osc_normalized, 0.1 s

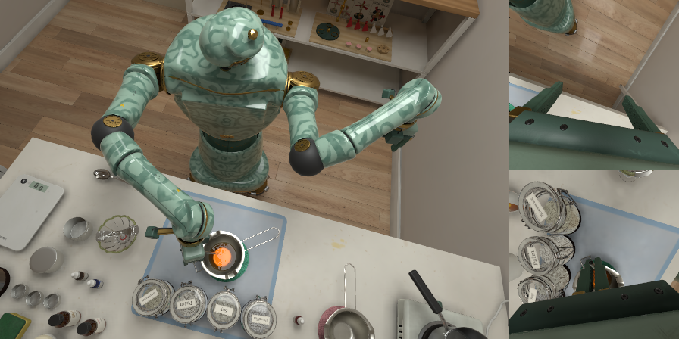R 664 -42 141, 16 -15 -98, -92 -37 -10, 5. L 318 472 240, 0 0 -100, 0 100 0, 110. Base. Camera 781 82 913, -45 4 -89, -8 99 9

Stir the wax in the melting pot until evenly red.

[0.055, 0.069, 0.002, 0.000, 0.000, 0.000, 1.00, 0.000, 0.000, 0.000, 0.000, 0.000, 0.000, -1.00, 0.000, 0.000, 0.000]
